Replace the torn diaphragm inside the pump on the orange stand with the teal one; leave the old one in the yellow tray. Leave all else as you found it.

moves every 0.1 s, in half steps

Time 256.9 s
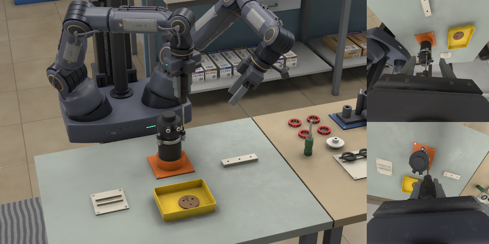C531 R497711655499600500580501560029e422657677 L534714653443582503494500400061e546662726

hold
hold
R496486502
R499476503499498498500
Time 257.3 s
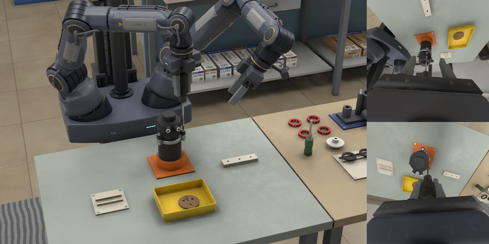C531 R497709655500600500580501560029e422656677 L534714653443582503494500400061e546661726

R513476514499484498500
R527484527500470500500
R517492548500464500500
R493496563500462500500
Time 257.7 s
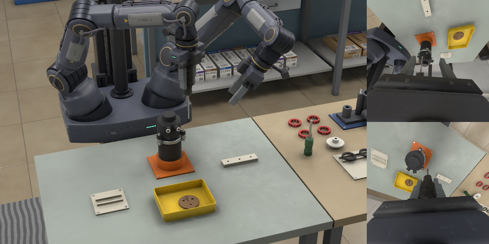C531 R501707660500600500568500574029e425656678 L534714653443582503494500400061e546661726

R466496568500462500500
R448498561500464500500
R433500544500464500500
R427500524500462500500
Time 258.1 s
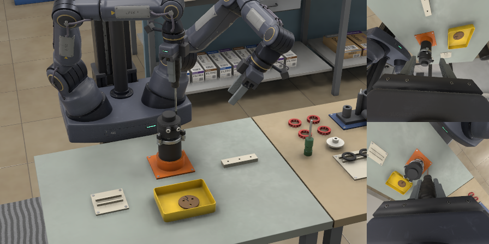C531 R490707673500600499541501591029e413651682 L534714653443582503494500400061e546661726

R445502496502464499500
R464506476503464501500e469506482
R481506474501464502500e487510478
R489502483498458501500e492508484
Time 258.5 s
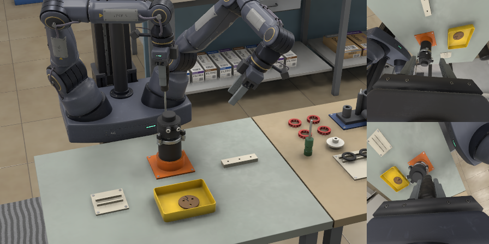C531 R483708669500600500515500599029e405650679 L534714653443582503494500400061e546661726

R493500495498434501500e496510482
R496498500500408500500
R497498499500394500500
R498498501500394500500
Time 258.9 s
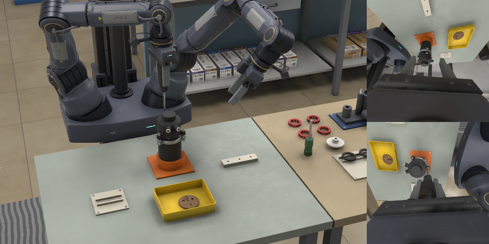C531 R483708669500600500449500586029e404653675 L534714653443582503494500400061e546661726

R499500503500392500500
R496500502500392500500
R496498502499390498500e500524469
R496498502499400498500
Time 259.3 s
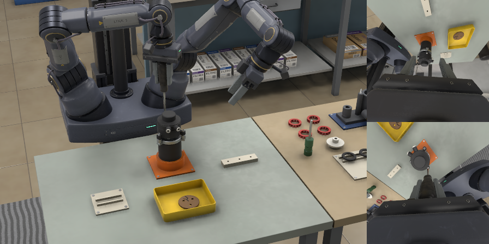C531 R483708669501600500403501524029e404657670 L534714653443582503494500400061e546661726

R496504502500436500500
R498510501
R498512501
R496510502
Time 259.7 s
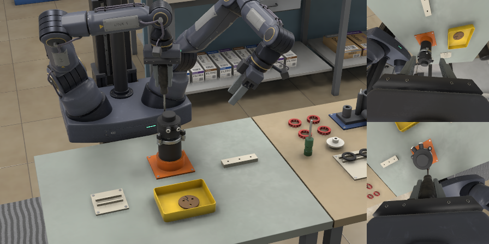C531 R483710669500600500400500505029e404659667 L534714653443582503494500400061e546661726

R497506504
R497504504500500500500
hold
R498504501
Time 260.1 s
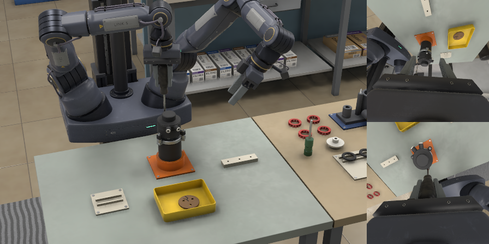C531 R483710669501600500400501505029e404659667 L534714653443582503494500400061e546661726

R498504501500508500500
R496506502500544500500
R496508502500586500500
R496508502500606500500
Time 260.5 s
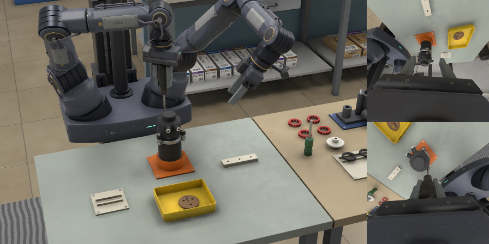C531 R483710669501600500411501545029e404657670 L534714653443582503494500400061e546661726

R498508501500608500500
R498508501500610500500e502486521
R498508501500612500500e503488519
R498508501500612500500
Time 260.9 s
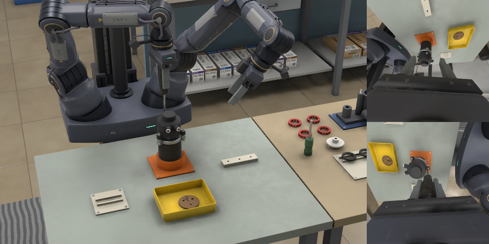C531 R483710669500600500471500596029e404653675 L534714653443582503494500400061e546662726

R498508501500612500500
R496508502500610500500
R496508502499610498500
R496506502499612498500
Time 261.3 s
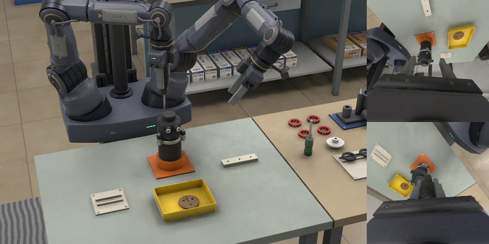C531 R483710669500600499549500587029e405650681 L534714653443582503494500400061e546662726

R498506501500610500500
R498506501500610500500
R498506501500610500500e503494516
R498506501499612498500
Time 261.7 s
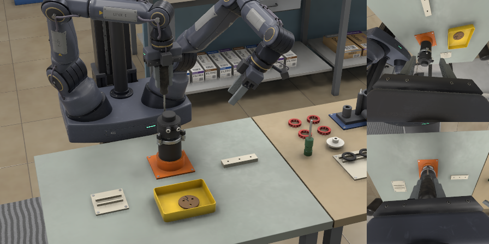C531 R483710669500600500594500534029e406647686 L534714653443582503494500400061e546662726

R498506501499602498500
R498506501499564498500
R498506501500528500500
hold
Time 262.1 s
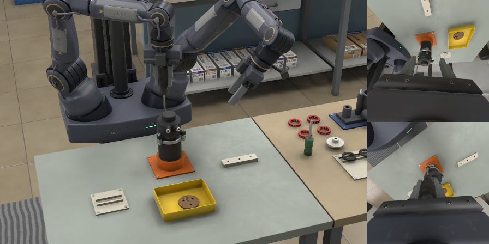C531 R483710669500600500599500486029e407646688 L534714653443582503494500400061e546662726

hold
hold
R496498502
R496492502499492498500
R496490502499456498500
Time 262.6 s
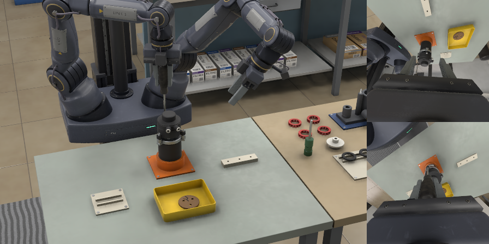C531 R483710669500600500599500488029e407646688 L534714653443582503494500400061e546662726

R496494502500416500500
R498498501500396500500
R498498501500392500500
R496498502500394500500
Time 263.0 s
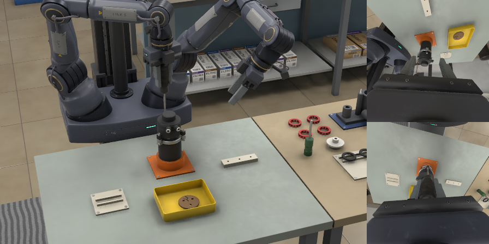C531 R483709669500600500584500555029e406648685 L534714653443582503494500400061e546662726

R496498502498390501500e497514470
R496498502498392501500
R498500501500392500500
R498500501500392500500
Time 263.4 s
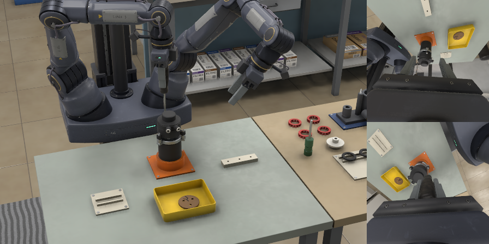C531 R483709669500600500508500600029e405651679 L534714653443582503494500400061e546661726

R496498502500390500500
R496498502500390500500
R498498501500392500500
R498498501498390501500e500522469
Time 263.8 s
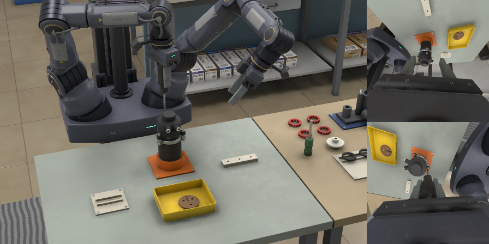C531 R483709669500600500433500574029e404654674 L534714653443582503494500400061e546661726

R497500504500390500500
R496500502500392500500
R498500501500402500500
R498506501500436500500
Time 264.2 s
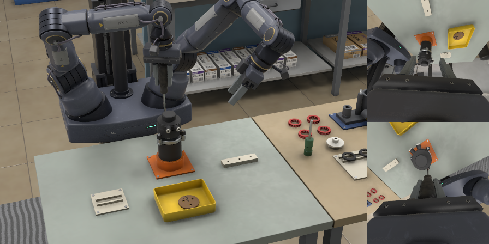C531 R483710669500600500400500509029e405658668 L534714653443582503494500400061e546661726

R497514504499486498500
R496510502499542498500
R498508501500586500500
R498508501500606500500e501486520
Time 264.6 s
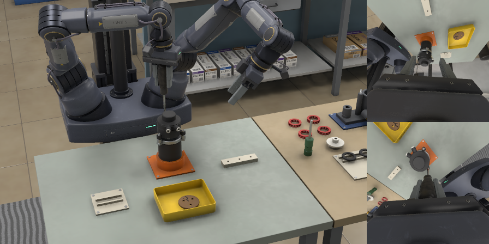C531 R483710669500600500411500545029e404657670 L534714653443582503494500400061e546661726

R498508501500610500500
R498508501500610500500
R498508501500610500500
R498508501500612500500
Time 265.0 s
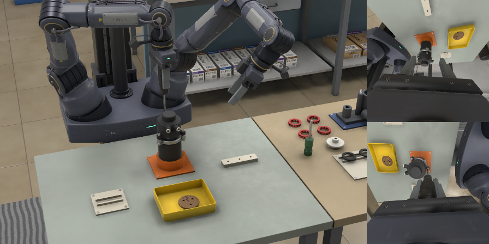C531 R483710669500600500461500592029e405653675 L534714653443582503494500400061e546662726

R496508502500610500500
R496508502499610498500
R496508502500610500500
R498508501500612500500e505492515
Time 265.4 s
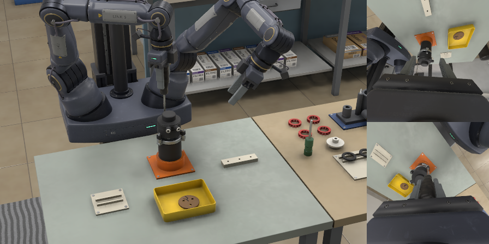C531 R483710669500600500549500587029e405649681 L534714653443582503494500400061e546662726

R498508501500610500500
R498508501500610500500
R498508501500612500500
R496508502499612498500
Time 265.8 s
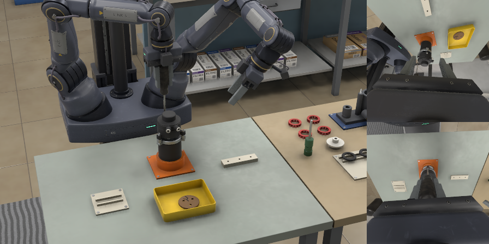C531 R483710669500600500597500524029e406647685 L534714653443582503494500400061e546662726

R496506502499602498500
R498498501500566500500
R498492501500518500500
R496490502500462500500
